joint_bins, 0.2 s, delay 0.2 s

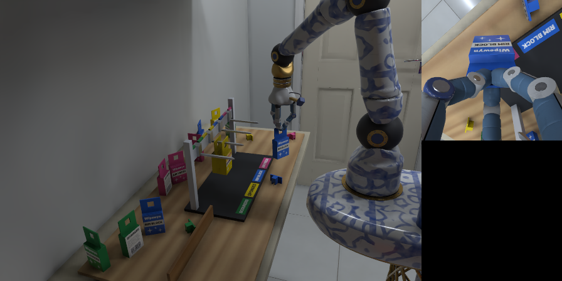R joints 7 6 -26 123 3 52 -57, 354 -182 194, 0 -1 -100, 93 38 0, 1, tips 0 -7 146, 6 3 146, -9 5 147. Torso joints 582. Base. Camera 147 926 673, 36 -83 -42, -93 -37 -7

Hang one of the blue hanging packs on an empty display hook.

127 128 129 127 129 129 124 0 128 128 128 128 128 128 128 128 128 128 128 128 128
